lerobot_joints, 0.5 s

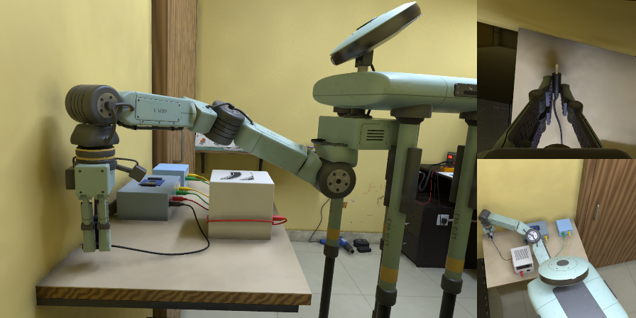R joints 10 116 -104 56 -61 94 -134, 835 206 49, 1 0 -100, -4 -100 0, 11. Torso joints 592. Base. Camera 747 804 307, -28 -95 -17, -96 27 4
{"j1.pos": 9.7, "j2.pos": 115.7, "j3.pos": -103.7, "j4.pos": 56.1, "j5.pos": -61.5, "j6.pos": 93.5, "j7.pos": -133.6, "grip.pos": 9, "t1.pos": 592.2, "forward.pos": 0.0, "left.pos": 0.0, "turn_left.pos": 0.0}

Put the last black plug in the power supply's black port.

{"j1.pos": 32.2, "j2.pos": 115.0, "j3.pos": -81.5, "j4.pos": 87.3, "j5.pos": -65.3, "j6.pos": 98.6, "j7.pos": -114.6, "grip.pos": 0, "t1.pos": 592.3, "forward.pos": -0.1, "left.pos": -0.1, "turn_left.pos": 0.0}
